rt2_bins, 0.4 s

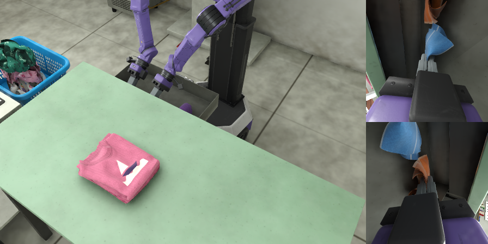R 540 -137 683, 79 7 -61, 61 5 79, 6. L 521 -3 682, 79 -6 -61, -61 5 -79, 6. Base. Camera 1268 846 1835, -49 -43 -76, -65 76 0

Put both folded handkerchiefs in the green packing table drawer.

0 124 135 123 128 131 128 244 124 134 123 128 131 128 242 128 128 128
